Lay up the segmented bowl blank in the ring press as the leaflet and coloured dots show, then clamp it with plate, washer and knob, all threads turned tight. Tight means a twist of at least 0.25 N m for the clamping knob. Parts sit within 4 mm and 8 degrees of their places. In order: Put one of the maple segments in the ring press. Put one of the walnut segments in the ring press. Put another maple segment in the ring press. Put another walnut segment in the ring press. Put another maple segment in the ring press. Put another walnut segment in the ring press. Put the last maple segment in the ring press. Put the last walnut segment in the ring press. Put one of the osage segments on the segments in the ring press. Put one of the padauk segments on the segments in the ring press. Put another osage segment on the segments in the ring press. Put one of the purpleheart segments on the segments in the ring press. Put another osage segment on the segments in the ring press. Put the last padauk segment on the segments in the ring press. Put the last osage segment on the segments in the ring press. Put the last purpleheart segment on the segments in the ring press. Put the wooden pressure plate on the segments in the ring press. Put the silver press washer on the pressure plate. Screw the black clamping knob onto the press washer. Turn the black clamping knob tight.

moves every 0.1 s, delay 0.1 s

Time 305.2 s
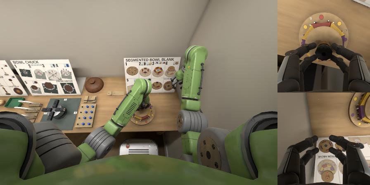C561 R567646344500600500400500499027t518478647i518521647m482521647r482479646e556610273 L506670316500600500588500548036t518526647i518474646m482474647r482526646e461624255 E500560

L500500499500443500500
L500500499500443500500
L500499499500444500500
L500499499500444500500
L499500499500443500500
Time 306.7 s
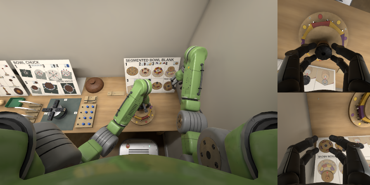C561 R567647344500600500400500499027t518478647i518521647m482521647r482479646e556611273 L506671316500600500416500445037t518526647i518474646m482474647r482527646e463632257 E500560

L499499499500444500500e500500500
L500499499500444499500e500501500
L500499499500443499500
L499500499500443500500
L499500500500447500500
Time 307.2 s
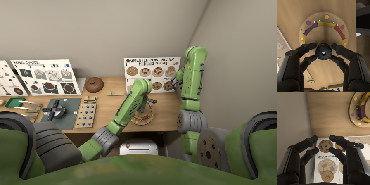C561 R567647344500600500400500499027t518478647i518521647m482521647r482479646e556610273 L506671316500600500504500400037t518526647i518474646m482474647r482527646e463633257 E500560

L499500499500467500500
L499499499500487500500
hold
Lt500497500i500502500m500503500r500498500
Lt500495500i500508500m500506500r500492500
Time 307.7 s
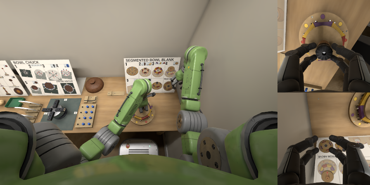C561 R567647344500600500400500499027t518478647i518521647m482521647r482479646e556610273 L506671316500600500534500406036t518526647i518474646m482474647r482527646e463635258 E500560

Lt500495500i500504500r500491500
Lt500495500i500504500m500506500r500496500
Lt500496499i500505499m500506498r500495499
Lt500487495i500519493m500518492r500482493
L500500500500502500500t500482492i500526489m500526488r500474489
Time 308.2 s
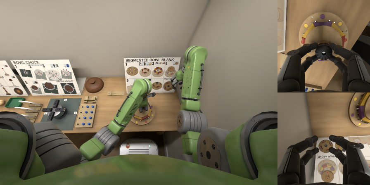C561 R567647344500600500400500499027t518478647i518521647m482521647r482479646e556610273 L506671316500600500534500406026t518521647i518479646m482480646r482521646e463635258 E500560

L500500499501508500500m500524490
L500499499501514500500t500482493i500525489m500524490r500475489
L500499499500518500500t499482492i500527488m500525488r500474488
L500499499500519500500
L500499499500519500500t499482493m500525489
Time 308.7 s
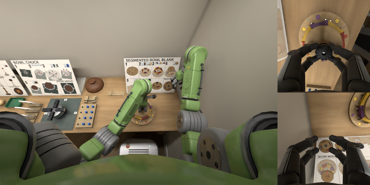C561 R567647344500600500400500499027t518478647i518521647m482521647r482479646e556610273 L506671316500600500506500400023t519520646i518480646m482482645r482519646e463634257 E500560

L500499499500519500500
L500499499500519500500
L500499499500519500500
L500499499500519500500
Re500501501 L500499499500518500500e499494499
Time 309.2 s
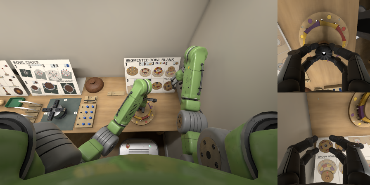C561 R567647344500600500400500499027t518478647i518521647m482521647r482479646e556610273 L506671316500600500471500404023t519520646i518480646m482482646r482519646e463633257 E500560

L500499499501518500500
L500499499501521500500
L499499499500534500500t499481492i500529487m500526488r500473487
L499499499500548500500t499480491i500530485m500528486r500471486
L499499499500555500500t499479490i500532484m500530485r500470485
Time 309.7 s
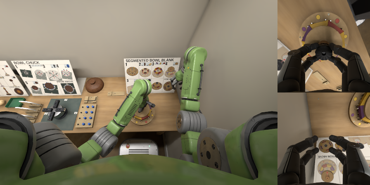C561 R567647344500600500400500499027t518478647i518521647m482521647r482479646e556611273 L506672316500600500421500439023t519519646i518480645m482482645r482519645e462630256 E500560

L499499499500556500500t499478490i500533483m500531484r500469484
L499499499501556500500
L499499499501557500500
L499498499500557501500
L499499499500557501500
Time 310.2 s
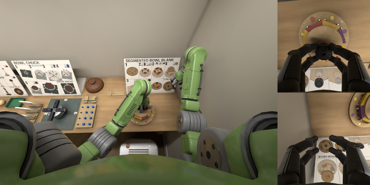C561 R567647344500600500400500499027t518478647i518521647m482521647r482479646e556611273 L506672316500600500404500527023t519519645i518480645m482482645r482519645e461626256 E500560

L499499499501556500500
L498498499501556500500
L498498499500557500500
L499499499500557500500
L498499499501557500500
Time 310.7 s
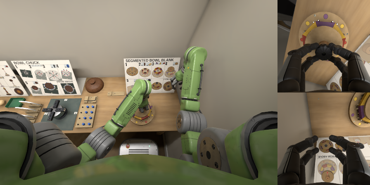C561 R567647344500600500400500499027t518478647i518521647m482521647r482479646e556611273 L506672316500600500485500599022t519519645i518480645m482482645r482519645e461622255 E500560

L498498499501556500500
L498499500500556500500
L499499500500557500500
L499498500501557500500
L499498500501556500500e500501500
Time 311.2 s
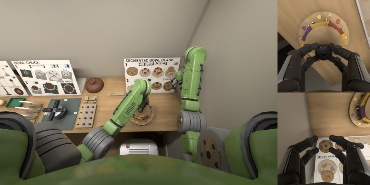C561 R567647344500600500400500499027t518478647i518521647m482521647r482479646e556611273 L506672316500600500570500571022t519519645i518480645m482482645r482519645e460618254 E500560

L499499500500556500500
L499498500500557500500e500501501
L499499500501557500500
Re500499500 L499498500501556500500e500502500
L499498500500556500500e501502501
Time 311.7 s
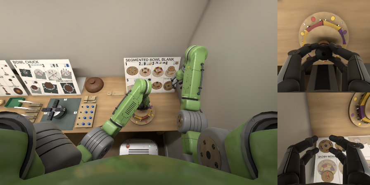C561 R567645345500600500400500499027t518478647i518521647m482521647r482479646e556610273 L506670316500600501594500466022t519519645i518480645m482482645r482519645e460617254 E500560

L499499500500553500500
L499499500500534500500i501533483m501531485r501469484
L500498500500513500500
hold
Li501533483m501531485r501469484
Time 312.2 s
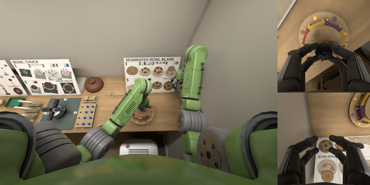C561 R567646345500600500400500499027t518478647i518521647m482521647r482479646e556610273 L506670316500600500573500432022t519519645i518481645m482482645r482519645e461616254 E500560

Lt499483493i501526489m501524490r501476489
Lt500494498i500509497m500508497r500491497
Lt500501500i500499500m500499500r500501500
Lt500501500i500499500m500499500
Lt500501500i500499500m500498500r500501500
Lt500502500i500499500m500498500r500501500
Lt500503500i500498500m500497500r500502500
Li500498499
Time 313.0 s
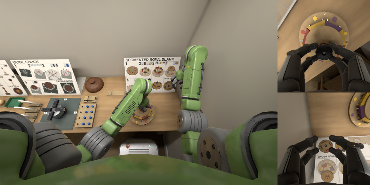C561 R567646345500600500400500499027t518478647i518521647m482521647r482479646e556610273 L506670317500600500573500432031t519524646i518477646m482478646r482523646e461616254 E500560

Lt500501499r500501499
Lt500499500i500499500
L499500498500496500500
L499500498500477500500
L499500499500456500500
L499500500500445500500t499501500m500498500r500501501
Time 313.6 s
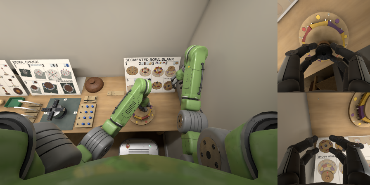C561 R567646344500600500400500499027t518478647i518521647m482521647r482479646e556610273 L506670316500600500595500468032t519523646i518476646m482477646r482524645e461617255 E500560

L500499499500444499500t499502500i500499500m500497500
L500499499500444500500r500502501
L499500499500443500500i500498501
L499500499500443500500t500501501
L500499499500444500500
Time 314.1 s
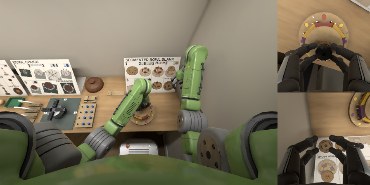C561 R567646344500600500400500499027t518478647i518521647m482521647r482479646e556610273 L506670316500600500582500557035t518525646i518474646m482474646r482526646e461623255 E500560

L500499499500444500500
L500500499500444500500
L499500499500443500500
L499500499500444500500
L500499499500444500500
